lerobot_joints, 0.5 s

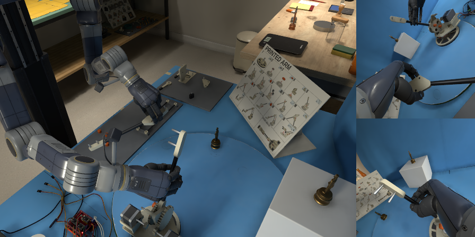R joints 23 41 -12 62 63 -66 9, 660 -169 238, 6 85 -52, 100 -8 -3, 5, tips 15 35 124, 21 54 125, 3 56 125, -13 57 122, -27 52 109. L joints -61 11 31 112 -24 -77 -1, 458 42 184, 22 19 -96, -92 35 -14, 38, tips 16 -17 124, 24 -71 125, 7 -71 125, -10 -43 56, -22 -42 51. Torso joints 623. Base. Camera 901 -576 816, -37 67 -65, 88 48 -1
{"right_j1.pos": 23.0, "right_j2.pos": 41.4, "right_j3.pos": -12.5, "right_j4.pos": 61.6, "right_j5.pos": 63.2, "right_j6.pos": -66.3, "right_j7.pos": 8.7, "right_grip.pos": 5, "right_thumb_x.pos": 15.0, "right_thumb_y.pos": 35.4, "right_thumb_z.pos": 124.1, "right_index_x.pos": 20.9, "right_index_y.pos": 54.1, "right_index_z.pos": 125.2, "right_middle_x.pos": 3.4, "right_middle_y.pos": 55.7, "right_middle_z.pos": 124.8, "right_ring_x.pos": -13.2, "right_ring_y.pos": 56.6, "right_ring_z.pos": 121.7, "right_little_x.pos": -27.1, "right_little_y.pos": 51.7, "right_little_z.pos": 109.5, "left_j1.pos": -61.4, "left_j2.pos": 11.5, "left_j3.pos": 30.7, "left_j4.pos": 112.1, "left_j5.pos": -24.0, "left_j6.pos": -77.3, "left_j7.pos": -0.6, "left_grip.pos": 40, "left_thumb_x.pos": 15.7, "left_thumb_y.pos": -17.5, "left_thumb_z.pos": 124.3, "left_index_x.pos": 24.3, "left_index_y.pos": -71.1, "left_index_z.pos": 125.2, "left_middle_x.pos": 6.7, "left_middle_y.pos": -70.8, "left_middle_z.pos": 125.2, "left_ring_x.pos": -10.2, "left_ring_y.pos": -43.1, "left_ring_z.pos": 56.1, "left_little_x.pos": -21.9, "left_little_y.pos": -41.8, "left_little_z.pos": 50.7, "t1.pos": 622.9, "forward.pos": 0.0, "left.pos": 0.0, "turn_left.pos": 0.0}

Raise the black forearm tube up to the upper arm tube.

{"right_j1.pos": 23.0, "right_j2.pos": 41.3, "right_j3.pos": -12.5, "right_j4.pos": 61.7, "right_j5.pos": 63.1, "right_j6.pos": -66.3, "right_j7.pos": 8.9, "right_grip.pos": 0, "right_thumb_x.pos": 17.0, "right_thumb_y.pos": 51.4, "right_thumb_z.pos": 118.3, "right_index_x.pos": 20.2, "right_index_y.pos": 44.8, "right_index_z.pos": 121.6, "right_middle_x.pos": 3.8, "right_middle_y.pos": 51.4, "right_middle_z.pos": 123.0, "right_ring_x.pos": -12.6, "right_ring_y.pos": 52.8, "right_ring_z.pos": 120.3, "right_little_x.pos": -27.0, "right_little_y.pos": 51.7, "right_little_z.pos": 109.5, "left_j1.pos": -61.4, "left_j2.pos": 14.5, "left_j3.pos": 25.2, "left_j4.pos": 109.1, "left_j5.pos": -29.5, "left_j6.pos": -69.4, "left_j7.pos": -15.0, "left_grip.pos": 25, "left_thumb_x.pos": 17.3, "left_thumb_y.pos": -46.5, "left_thumb_z.pos": 116.3, "left_index_x.pos": 21.7, "left_index_y.pos": -56.3, "left_index_z.pos": 121.1, "left_middle_x.pos": 6.1, "left_middle_y.pos": -57.0, "left_middle_z.pos": 119.9, "left_ring_x.pos": -10.6, "left_ring_y.pos": -42.6, "left_ring_z.pos": 55.9, "left_little_x.pos": -21.5, "left_little_y.pos": -41.8, "left_little_z.pos": 50.6, "t1.pos": 622.9, "forward.pos": 0.0, "left.pos": 0.0, "turn_left.pos": 0.0}
